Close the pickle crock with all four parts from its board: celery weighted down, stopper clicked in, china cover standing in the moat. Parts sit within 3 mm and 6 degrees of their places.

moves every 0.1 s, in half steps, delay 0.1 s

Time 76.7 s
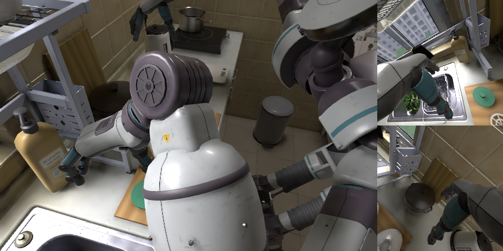C544 R471597462500600500400500499119t521487652i530630654m506630655e585535539 L465604317500600500600500502119t521514652i530370654m506370654e531625241

hold
B495500500
B483500500
B468500500
B454500500
B446500500
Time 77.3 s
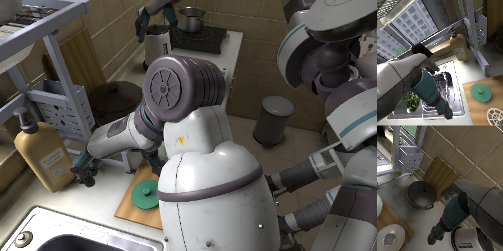C544 R481598462501600500400501499119t521487652i530630654m506630655e597535539 L476605317501600500600499502119t521513652i530370654m506370654e542625241

B444500500
B449500501
B459500501
B474500500
hold
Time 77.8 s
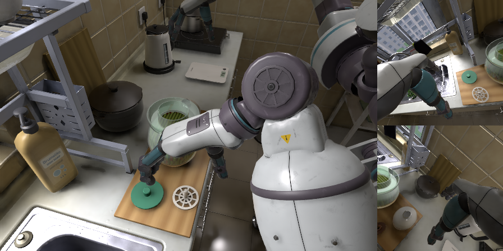C544 R508596462499600500400499498119t521487652i530630654m506630655e621536539 L502603317500600500600500502119t521514652i530370654m506370654e567625241

hold
hold
hold
hold
hold
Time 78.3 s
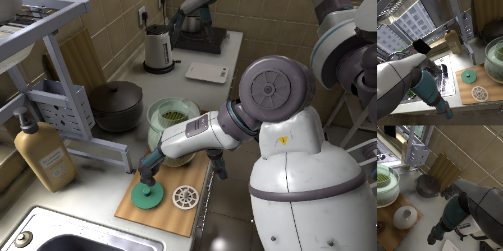C544 R506597462500600500400500498119t521487652i530630654m506630655e620535539 L500604317500600500600500502119t521514652i530370654m506370654e566625241

hold
hold
hold
hold
hold
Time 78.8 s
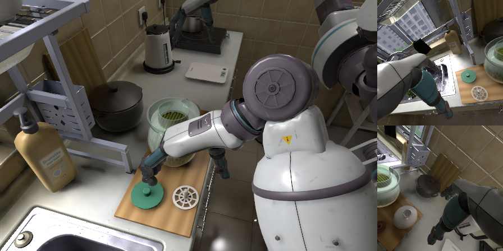C544 R506597462500600500400500498119t521487652i530630654m506630655e621535539 L501604317500600500600500502119t521514652i530370654m506370654e567625241

Li499500500m500502500
Li497500500m500524498
Li494500500m500554482
Li493500499m502566454
Lm503548449
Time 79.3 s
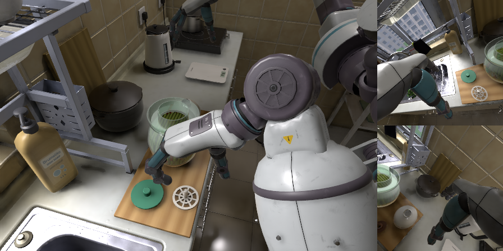C544 R506597462500600500400500498119t521486652i530630654m506630655e621535539 L501604317500600500600500502095t521514652i524372653m506425634e567625241

Lm502521464
Lm501505485
Lm500502492
Li499501500m500500494
L500514506500502500500t500497501i499504500e509498492
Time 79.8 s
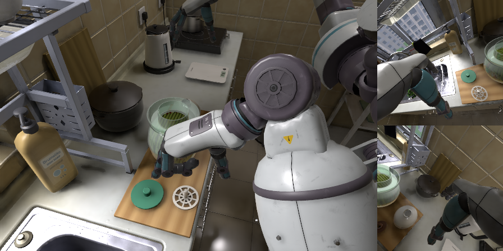C544 R506597462500600500400500498119t521486652i530630654m506630655e621535539 L501604317500600500600500502083t521514652i522376654m508446595e567625241

L501534515500506500500t500493501i500507500e520494483
L502560528500512500500t500490501i500507499e538488468
L500584540500520500500t500489501i500507499e541502469
L500600546502526501500t500490500i500507499e537528483
L499606548502530501500t500490500i500508500
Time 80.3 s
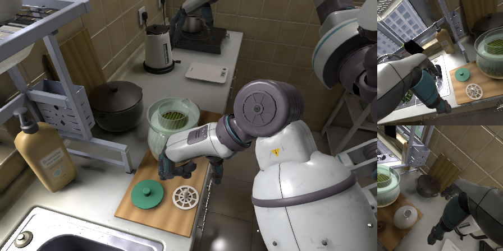C544 R507597462500600500400500498119t521486652i530630654m506630655e621535539 L501621325500600499599500488063t522500654i521388655m508446593e574626236

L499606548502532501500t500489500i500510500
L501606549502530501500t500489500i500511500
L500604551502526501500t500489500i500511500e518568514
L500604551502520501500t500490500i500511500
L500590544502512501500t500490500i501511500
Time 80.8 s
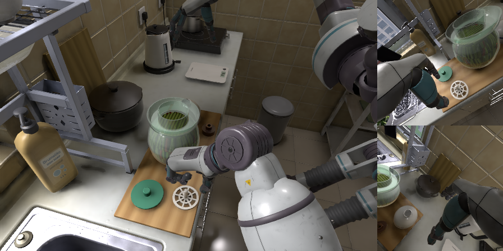C544 R506597462500600500400500498119t521486652i530630654m506630655e621535539 L501649338500600499593499464038t522484653i522405655m508446593e579642239

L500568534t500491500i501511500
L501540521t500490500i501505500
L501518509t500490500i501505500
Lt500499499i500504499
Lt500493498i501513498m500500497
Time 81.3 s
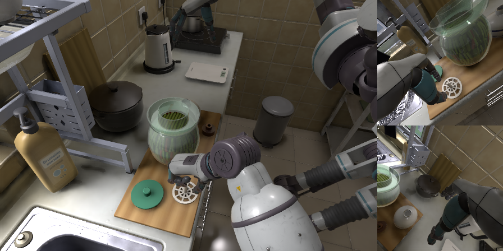C544 R506597462500600500400500498119t521486652i530630654m506630655e621535539 L501659343500600500593500462019t522470653i523416655m508446593e580647242

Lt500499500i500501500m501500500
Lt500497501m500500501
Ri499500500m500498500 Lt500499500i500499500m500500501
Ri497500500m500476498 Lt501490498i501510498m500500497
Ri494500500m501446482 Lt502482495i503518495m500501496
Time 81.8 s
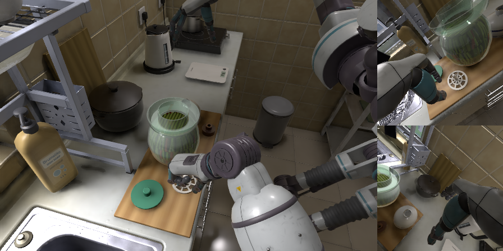C544 R506597462500600500400500498119t521486652i529630654m506623654e621535539 L501659343500600500593500462012t522466652i524422654m509446592e580647242

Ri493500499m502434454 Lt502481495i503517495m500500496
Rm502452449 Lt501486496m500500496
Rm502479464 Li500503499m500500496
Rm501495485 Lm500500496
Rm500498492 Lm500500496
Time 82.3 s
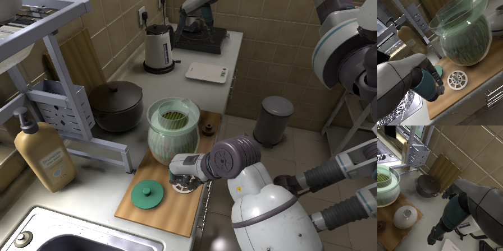C544 R506597462500600500400500498084t521486652i522626654m508555599e621535539 L501659343500600500593500462000t523451649i526434650m509446585e580647242

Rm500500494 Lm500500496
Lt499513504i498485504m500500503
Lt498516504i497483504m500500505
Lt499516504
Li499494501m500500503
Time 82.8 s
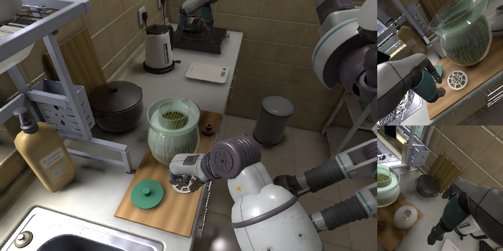C544 R506597462500600500400500498084t521486652i522626654m508555593e621535539 L501659343500600500593500462013t521466653i523418654m509446587e580647241

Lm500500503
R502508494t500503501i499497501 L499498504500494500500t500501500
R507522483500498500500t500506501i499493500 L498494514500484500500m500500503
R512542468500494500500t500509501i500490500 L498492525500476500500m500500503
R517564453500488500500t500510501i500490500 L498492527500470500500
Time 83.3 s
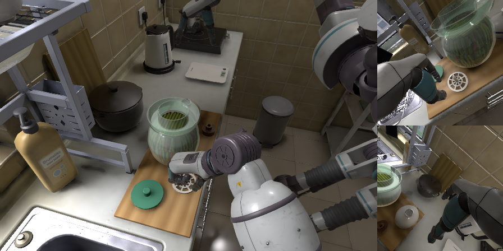C544 R508602458500600500400500497073t522493653i521617655m508555593e619535538 L500658346500600500596500472015t522467653i523417655m509446591e576649245

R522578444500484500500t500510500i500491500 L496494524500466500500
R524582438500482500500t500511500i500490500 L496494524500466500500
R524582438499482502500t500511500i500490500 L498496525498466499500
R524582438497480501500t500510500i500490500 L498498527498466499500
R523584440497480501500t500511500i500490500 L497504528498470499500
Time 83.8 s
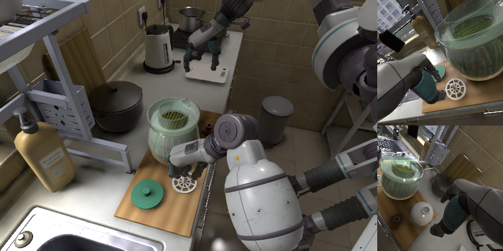C544 R514623443500600501402500480049t522509653i521602655m508555593e609535536 L500656352500600501600500503015t522467653i523417655m509446592e565653257

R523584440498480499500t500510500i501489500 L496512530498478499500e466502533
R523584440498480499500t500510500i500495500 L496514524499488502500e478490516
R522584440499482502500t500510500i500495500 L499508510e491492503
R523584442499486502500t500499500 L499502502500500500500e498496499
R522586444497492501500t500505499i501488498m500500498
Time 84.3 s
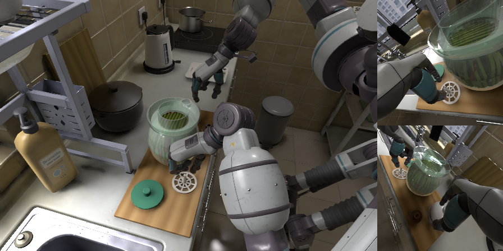C544 R521646427500600501407501465030t522522654i522592655m508554593e590538529 L499659357500600500599500514015t522467653i523417655m509446592e560653262

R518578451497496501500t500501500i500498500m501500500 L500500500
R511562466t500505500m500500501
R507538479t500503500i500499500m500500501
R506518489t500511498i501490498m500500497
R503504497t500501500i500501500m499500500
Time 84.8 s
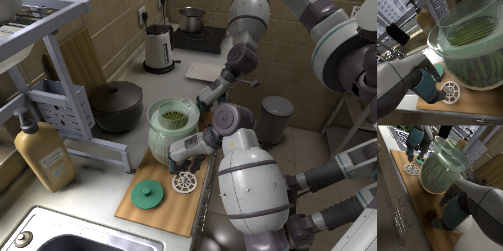C544 R524660419500600500407500463021t522528653i523585654m509554592e575545525 L499659357500600500599500514015t522467653i523417655m509446592e560652262

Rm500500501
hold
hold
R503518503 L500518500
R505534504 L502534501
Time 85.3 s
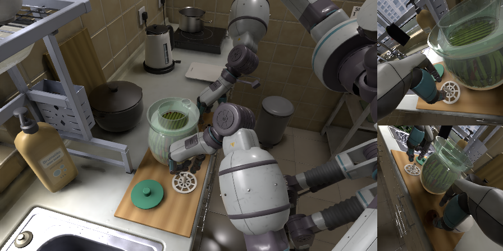C544 R524661419500600500407500463025t522527653i522589655m509554593e575547525 L499660357500600500599500513015t522467653i523417655m509446592e561653262

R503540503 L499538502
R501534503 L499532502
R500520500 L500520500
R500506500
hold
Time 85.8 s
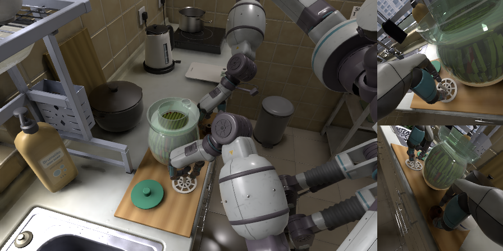C544 R525668419500600500407500463025t522527653i522589655m509554593e571552526 L499667357500600500599500513015t522467653i523417655m509446592e564656261

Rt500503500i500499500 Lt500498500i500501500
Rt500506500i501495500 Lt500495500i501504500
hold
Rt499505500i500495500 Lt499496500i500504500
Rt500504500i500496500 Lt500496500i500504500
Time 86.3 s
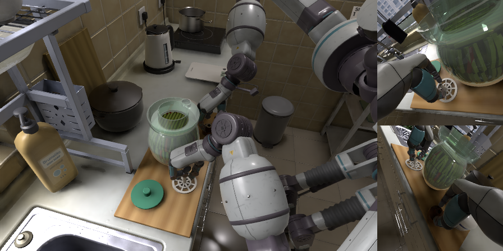C544 R525668419500600500407500463016t522533653i523584655m509554593e571552526 L499667357500600500599500513009t522462653i524421655m509446592e564656261

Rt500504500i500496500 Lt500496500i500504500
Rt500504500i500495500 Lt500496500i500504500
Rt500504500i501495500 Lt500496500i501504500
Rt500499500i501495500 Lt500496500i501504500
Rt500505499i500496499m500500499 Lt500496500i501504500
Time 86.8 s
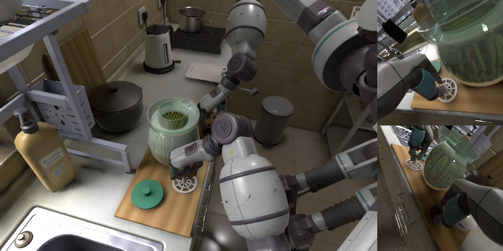C544 R525668419500600500407500463011t521536654i524579655m509554593e571552526 L499666357500600500599500513000t522457653i524426655m509446592e564656261

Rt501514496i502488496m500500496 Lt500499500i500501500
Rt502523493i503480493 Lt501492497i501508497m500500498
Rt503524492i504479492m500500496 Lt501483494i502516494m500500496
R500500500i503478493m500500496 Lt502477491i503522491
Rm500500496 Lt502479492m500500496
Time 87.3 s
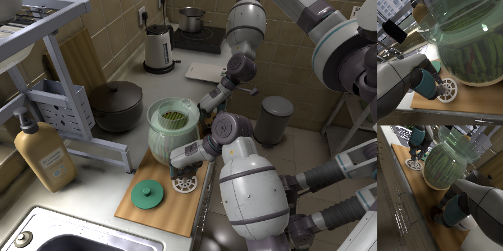C544 R525668419500600500407500463008t522538653i524577654m509555588e571552526 L499667357500600500599500513000t521454653i524428654m509446589e564656261

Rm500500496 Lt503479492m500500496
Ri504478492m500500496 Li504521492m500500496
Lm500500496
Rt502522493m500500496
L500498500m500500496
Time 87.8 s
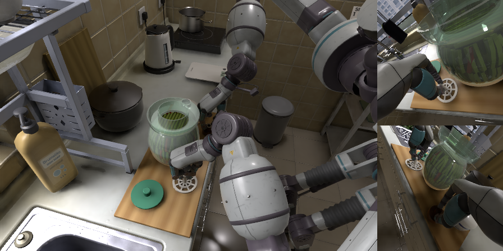C544 R525668419500600500407500463008t522538653i524577655m509555582e571552526 L499666357500600500599500513000t521454652i525429654m509446583e564656261

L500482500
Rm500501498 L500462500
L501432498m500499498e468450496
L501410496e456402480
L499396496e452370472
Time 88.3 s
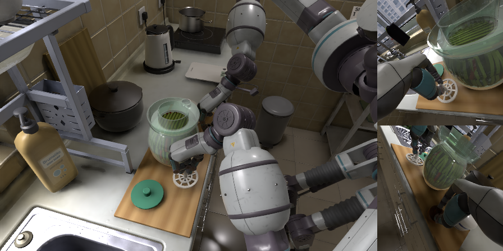C544 R525668419500600500407500463008t522538653i524577655m509556579e572552526 L500653357500600500599500514000t521454652i525428655m509445579e558645260

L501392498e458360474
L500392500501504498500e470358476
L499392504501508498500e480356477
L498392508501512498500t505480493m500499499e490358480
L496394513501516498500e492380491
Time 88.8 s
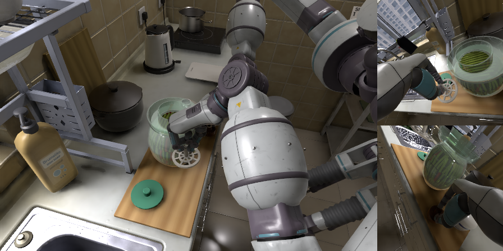C544 R525668419500600500407500463008t522538653i524577655m509556579e571552526 L499625358500600499600500508000t521454652i525428655m509444579e550608254

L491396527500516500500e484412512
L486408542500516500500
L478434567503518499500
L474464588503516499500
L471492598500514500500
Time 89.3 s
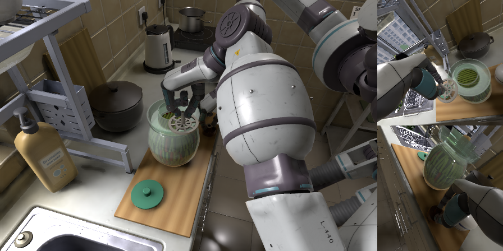C544 R525668419500600500407500463008t522538653i524577655m509556579e571552526 L495605372501600500600499493000t521454652i525429655m509444578e541594265

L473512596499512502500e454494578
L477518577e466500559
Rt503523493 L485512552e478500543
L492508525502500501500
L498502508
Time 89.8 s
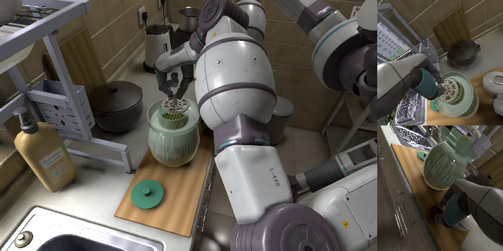C544 R525668419500600500407500463008t522538653i524577655m509556579e571552526 L490608389500600499599499488000t521454652i525429655m509444578e533593279

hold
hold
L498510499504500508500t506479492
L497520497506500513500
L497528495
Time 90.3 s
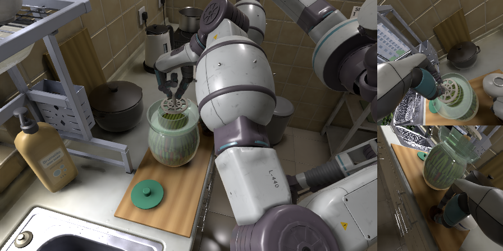C544 R525668419500600500407500463008t522538653i524577655m509556579e571552526 L490610389496600502599505488000t522454652i525428655m509444578e534596277

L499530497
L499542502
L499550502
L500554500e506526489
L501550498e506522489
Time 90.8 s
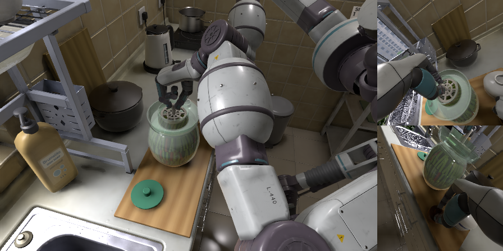C544 R525668419500600500407500463008t522538653i524577655m509556579e571552526 L489621389495600502599506488000t522454652i525428655m509444578e535602275

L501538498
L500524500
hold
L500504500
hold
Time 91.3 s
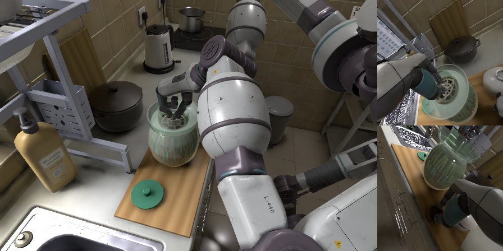C544 R525668419500600500407500463008t522538653i524577655m509556579e572552526 L489627389495600502599506488000t522454652i525428655m509444578e536606274

hold
Lt502490497i501511496
Rt504523493 Lt500499500i500501500
Lt500501500i500499500
hold
Lt500500499i500500499
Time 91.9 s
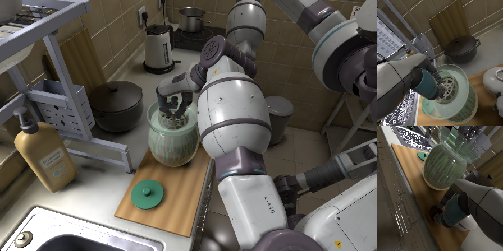C544 R525668419500600500407500463008t523538653i524577655m509556579e572552526 L489627389495600502599506488001t522456653i525426655m509444578e536606274

Lt500501500i500499500
Lt501503500i500497500
Lt501503500i500497500
Lt500503500m500500502
Lt499502500i499499500m500501507
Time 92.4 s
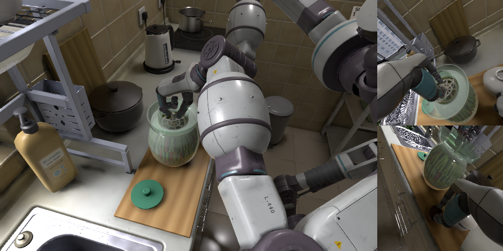C544 R525668419500600500407500463008t523538653i524577655m509556579e572552526 L489627389495600502599506488005t522459653i525423655m509444579e536606274

R500490500 L500490500t499502500m500502509
R500472500 L500470500i499499500m500502509
R501446498 L499444496m500500507
R501416498 L494422486m500501504e501454498
R499398497 L485428462500502500500t500505501i499496500m500500503
